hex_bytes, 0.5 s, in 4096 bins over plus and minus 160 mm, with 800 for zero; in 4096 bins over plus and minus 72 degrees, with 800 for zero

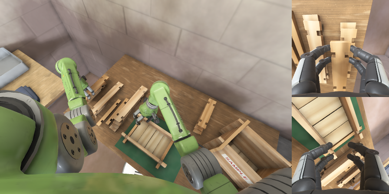R -19 710 261, -31 94 -16, -85 -35 -39, 38, tips 19 -27 146, 18 27 146, -18 26 147, -18 -27 146. L -387 759 456, 5 100 -4, -82 6 57, 44, tips 18 29 146, 18 -30 146, -18 -30 146, -18 30 146. Base. Head 13 60. Camera 836, 0 87 50, 100 0 0

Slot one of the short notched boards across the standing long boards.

17277E6546536B9A47B328008008008008008008008008008008008005611F575DA577A56CDC54800800800800800800800800800800800800800800800800800
